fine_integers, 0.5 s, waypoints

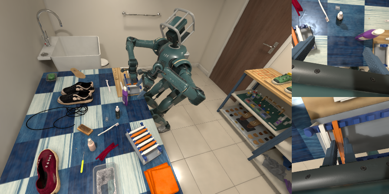R 402 59 827, 0 1 -100, 1 -100 -1, 15. L 428 369 1015, 50 -8 -86, -18 -98 -1, 110. Base. Camera 622 1001 1594, -27 -67 -69, -96 28 10
40242,5914,82737,-31353,-113,-6,1520,42784,36879,101515,29825,-2706,8085,11000,0,0,0

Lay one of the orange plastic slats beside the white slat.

40235,5736,83531,-31315,-114,13,3020,42789,36899,101504,29826,-2704,8078,11000,-7,14,1
